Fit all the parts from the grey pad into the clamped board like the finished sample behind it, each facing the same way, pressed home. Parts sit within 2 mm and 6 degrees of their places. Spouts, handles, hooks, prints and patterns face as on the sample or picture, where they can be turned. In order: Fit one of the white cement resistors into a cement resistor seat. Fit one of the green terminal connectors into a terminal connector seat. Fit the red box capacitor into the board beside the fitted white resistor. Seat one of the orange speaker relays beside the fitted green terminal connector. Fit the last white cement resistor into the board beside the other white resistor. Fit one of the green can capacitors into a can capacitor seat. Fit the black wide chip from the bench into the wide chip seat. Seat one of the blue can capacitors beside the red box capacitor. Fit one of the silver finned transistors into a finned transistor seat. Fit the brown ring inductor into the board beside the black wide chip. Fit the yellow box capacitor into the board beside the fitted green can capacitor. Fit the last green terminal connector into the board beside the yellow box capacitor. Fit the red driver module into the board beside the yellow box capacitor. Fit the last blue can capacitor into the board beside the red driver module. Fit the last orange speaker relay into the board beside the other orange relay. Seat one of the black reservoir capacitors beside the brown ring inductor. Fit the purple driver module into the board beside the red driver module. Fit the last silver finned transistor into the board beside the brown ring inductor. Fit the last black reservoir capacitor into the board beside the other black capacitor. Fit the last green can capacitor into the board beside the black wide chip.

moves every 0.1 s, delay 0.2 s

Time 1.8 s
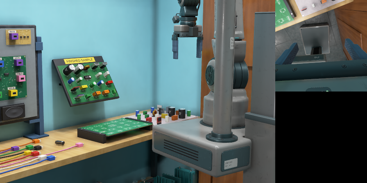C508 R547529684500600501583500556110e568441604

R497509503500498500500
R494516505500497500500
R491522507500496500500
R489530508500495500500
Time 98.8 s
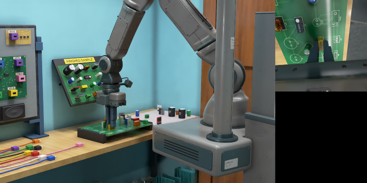C508 R473591646500600500575500433010e513461615

R500507500
R500504500
R500501500
R500499500
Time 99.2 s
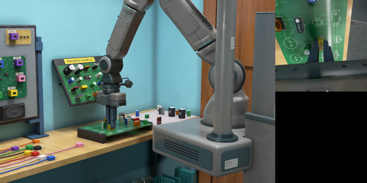C508 R473591646499600500575500433010e513461615

hold
hold
R500499500500500500510
R500499500500500500507
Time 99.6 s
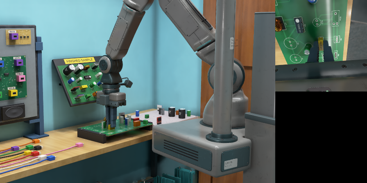C508 R473591646500600500575500433010e513461614

hold
hold
R500498500
R500493500
R501486501
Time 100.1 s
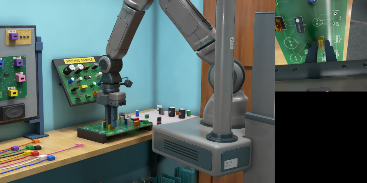C508 R472590646500600500575500434017e513461614

R504482507
R508481515
R514487528
R519495539
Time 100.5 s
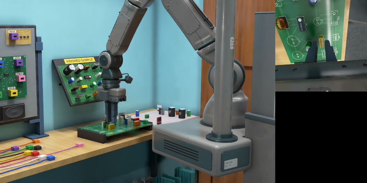C508 R473585647500600500575500434017e516458613

R523500546
R524500549500500500506
R525500550
R525500550
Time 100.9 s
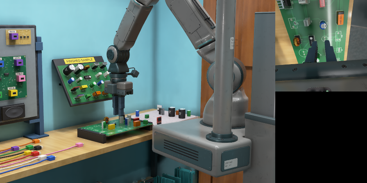C508 R481582664500600500575500433017e521458623

R525501550
R525500550
R525500549
R525500550
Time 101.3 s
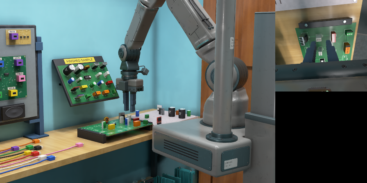C508 R492582684500600500575500433023e524461634

R525504549
R524509548
R520516540
R515520532
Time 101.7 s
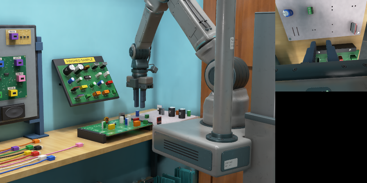C508 R502583705500600500575500433023e526466646

R509519519
R505514509
R502507502
hold
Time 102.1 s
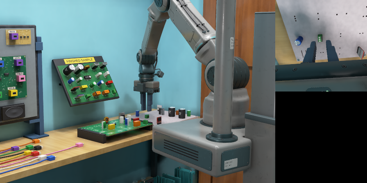C508 R507590716500600500575500434023e526472654

hold
R499500500
hold
R500504500
R500507500
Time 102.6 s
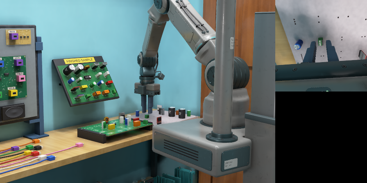C508 R508592716500600500575500433023e526473655

R500509500
R500509500
R500507500
hold
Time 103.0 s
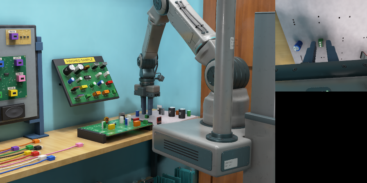C508 R507594716500600500575500433023e526474656

R500501500
R500500499500500500477
hold
hold
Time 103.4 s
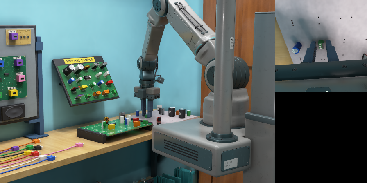C508 R508596716500600500575500433023e525475657

hold
R500499501
R500493500
R500485500
R500475498
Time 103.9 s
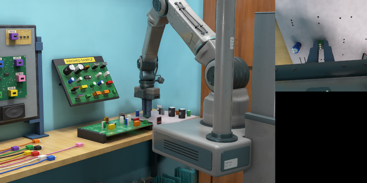C508 R507596716500600500575500433011e525475657

R499470496
R495470487
R491476476
R487486462
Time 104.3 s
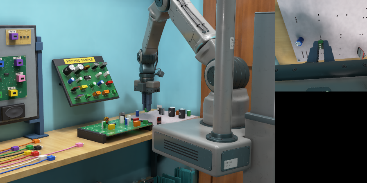C508 R507585715500600501575500433011e527468650

R484494454
R483499450
R482500449
R482501449
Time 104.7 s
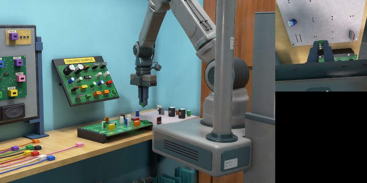C508 R501580699500600501575500433011e527461639

R482500449
R482500449
R482500449
R482500449
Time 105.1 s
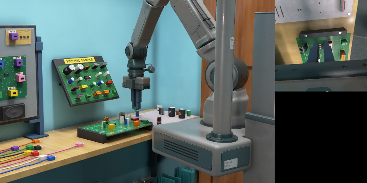C508 R494580678500600500575500433011e526456627

R482500450
R483502450
R483505451
R485512458
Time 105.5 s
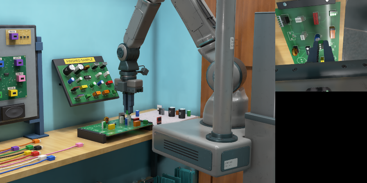C508 R487580660500600500575500433011e525454619

R488517467
R493517481
R497513491
R500507498
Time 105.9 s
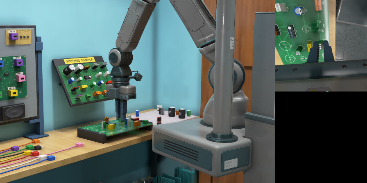C508 R481585642500600500575500434011e521455611

R500503500
hold
hold
R500501500
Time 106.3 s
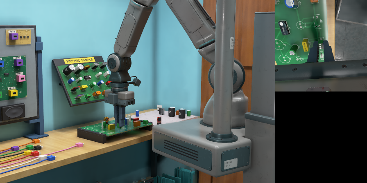C508 R481589640500600500575500433011e519456612

R500503500
R500505500
R500506501
R500508500
R500510500
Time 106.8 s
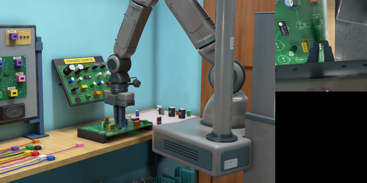C508 R481590640500600500575500433011e518457612

R500512500
R500511500
R500511500
hold
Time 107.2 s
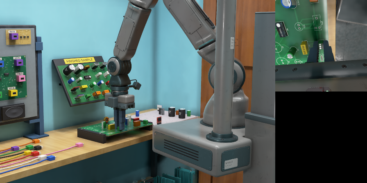C508 R481592640500600500575500433011e516458613

R500507500
R500503500
R500501500
R500499500
hold
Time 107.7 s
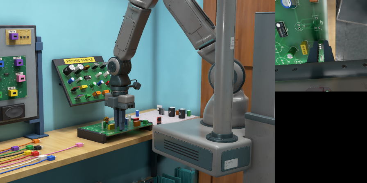C508 R481592640500600500575500433011e517458613

hold
R500498500500500500510
R500498500500500500507
hold
hold
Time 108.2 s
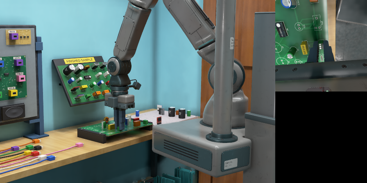C508 R481592640500600500575500433020e517458613

hold
R501494501
R503487504
R510483512
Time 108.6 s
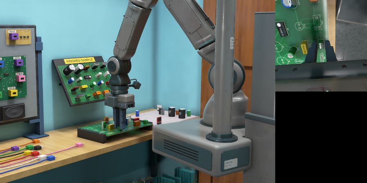C508 R481590640500600500575500434018e518457612

R518484521
R527490532
R533496539
R536500543
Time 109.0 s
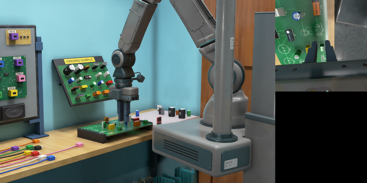C508 R485585646500600500575500434018e523454613

R536500544
R536500544
R536500544
R536501544
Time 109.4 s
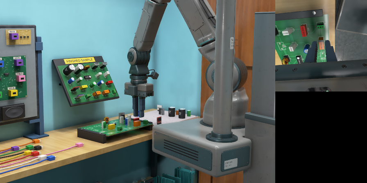C508 R500584664500600500575500433018e528453622

R535501542
R530504536
R523508527
R513510517
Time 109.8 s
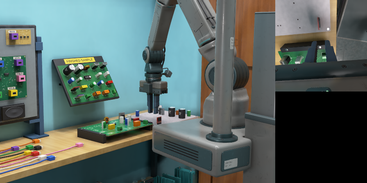C508 R516585683500600500575500433018e534455635

R506509508
R502505502
hold
R500500500
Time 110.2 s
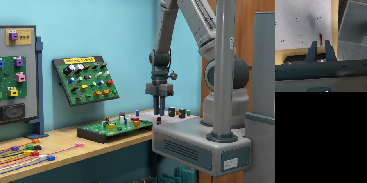C508 R520588688500600500575500434018e534458640

hold
R500501500
R500505500
R500510500
R500514500
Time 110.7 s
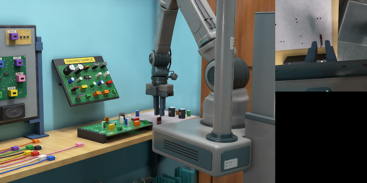C508 R520589688500600500575500433018e534458640

R500514500
R500510500
R500506500
hold
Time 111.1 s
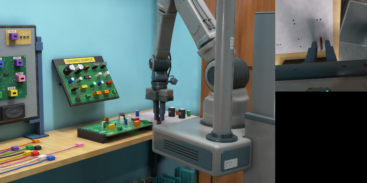C508 R520594688500600500575500434018e533460643

hold
hold
R500500500500500500482
hold
hold
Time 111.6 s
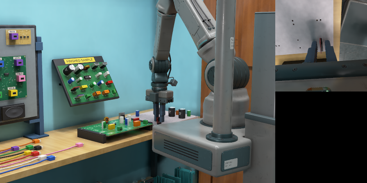C508 R520595688500600500575500433018e532461644

hold
R500496500
R500489500
R500480499
R499472498
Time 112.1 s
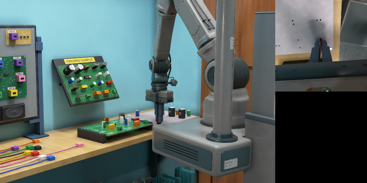C508 R520594688500600500575500433004e533460643

R493470494
R486473487
R476481478
R468490470
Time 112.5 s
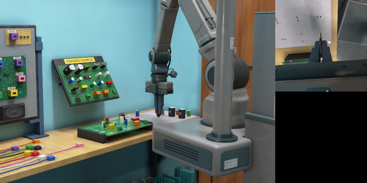C508 R519584687500600500575500433004e535456636

R463497465
R462500463
R462500464
R461500464
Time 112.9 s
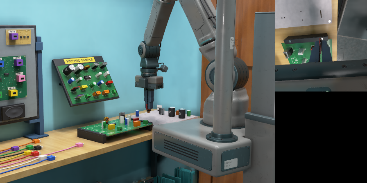C508 R505579674500600500575500433004e532452625

R461500464
R461500464
R462500464
R462500463
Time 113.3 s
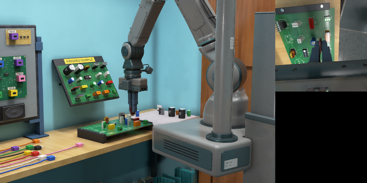C508 R491579661500600500575500433004e528453619

R463501464
R464503466
R470509472
R478515480
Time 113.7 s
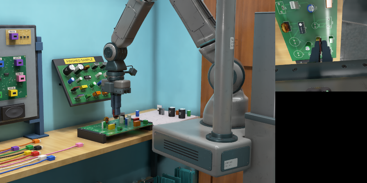C508 R475579646500600500575500433004e522455611

R488517489
R495515496
R499510499
R501505500
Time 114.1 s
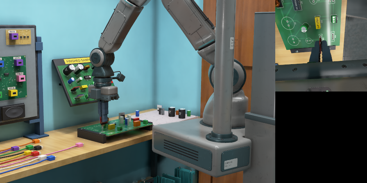C508 R466584637500600500575500433004e514459608

hold
hold
hold
R500502500
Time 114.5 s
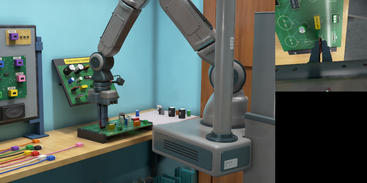C508 R465587636500600500575500433004e513460609

R500503500
R500505500
R500505500
R501508500
R500510501
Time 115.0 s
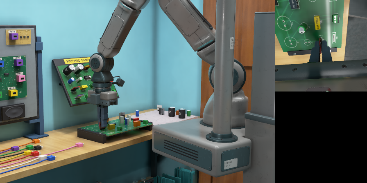C508 R465589636500600500575500433004e512461609

R500512500
R500512500
hold
hold
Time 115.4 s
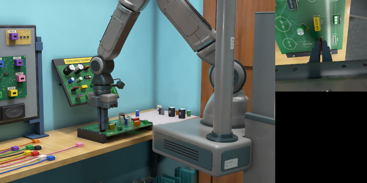C508 R465590636500600500575500433004e510462609

R500507500
R500503500
R500501500
R500499500
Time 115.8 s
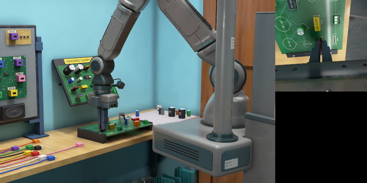C508 R465590636499600500575500433004e511462609

R500498500
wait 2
R500498501500500500510
R500498501500500500508
hold
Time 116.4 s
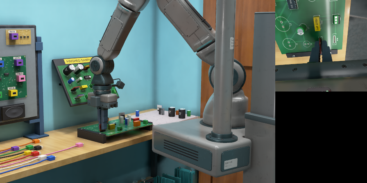C508 R465590636500600500575500433012e511462609

hold
R501497500
R502490501
R505481506
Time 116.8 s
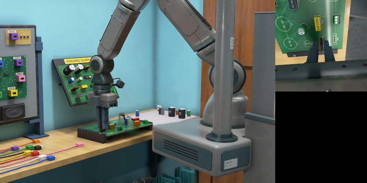C508 R465590637500600500575500433012e511461609

R510475514
R517478523
R522485532
R524493537
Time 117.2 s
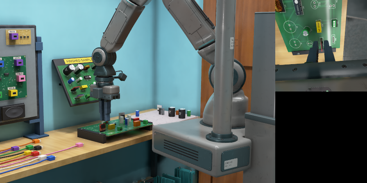C508 R468582640500600500575500433012e516458609

R524498540
R523500541500500500515
R521500543
R520500544
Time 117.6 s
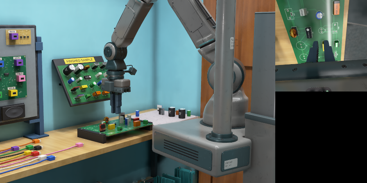C508 R479579658500600500575500433026e522456618

R519500545
R518500546
R516500547
R515500548
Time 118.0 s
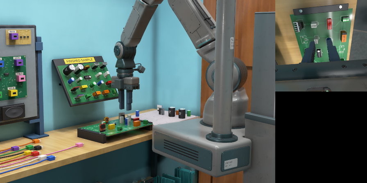C508 R487579676500600500575500433027e523458627

R514500549
R512500551
R511500552
R510503552
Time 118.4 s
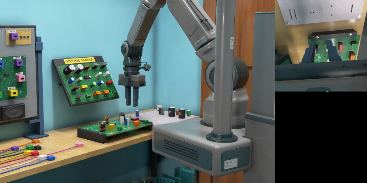C508 R492579694500600500575500433027e524461635

R509507553
R507514549
R505519541
R503521528
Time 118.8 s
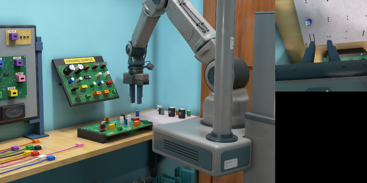C508 R496582718500600500575500433027e523472652

R502517515
R501511505
R500505501
hold
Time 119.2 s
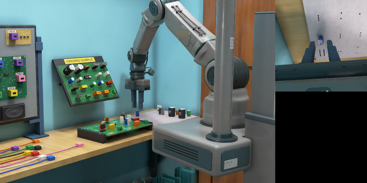C508 R497589726500600500575500433027e522480659

hold
R500499500
hold
hold
R500499500
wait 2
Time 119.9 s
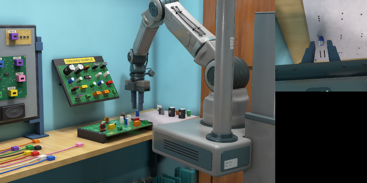C508 R497589726500600500575500433027e522480659

hold
R500505500
R500510500
R500513500
R500512500
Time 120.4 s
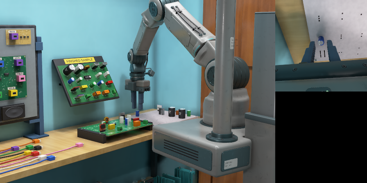C508 R497590726500600500575500433027e522481659

R500509500
R500506500
hold
hold
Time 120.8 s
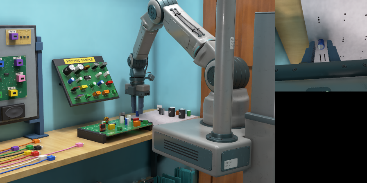C508 R497594726500600500575500433027e521483660

R500500500500500500473
hold
hold
hold
